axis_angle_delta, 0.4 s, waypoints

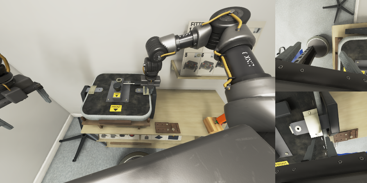R 485 -191 285, 1 1 -100, -28 -96 -1, 26. L 378 314 452, -11 12 -99, 81 -56 -16, 110. Base. Head -15 50. Camera 125 -20 752, 62 -17 -77, -26 -97 0

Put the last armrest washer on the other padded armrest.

right position: -9.0 -7.8 -4.7; rotation: -0.29 0.93 -0.22 0.3
left position: 0.0 0.0 0.0; rotation: 0.75 -0.65 -0.09 0.1
base: 0.0 0.0 0.0
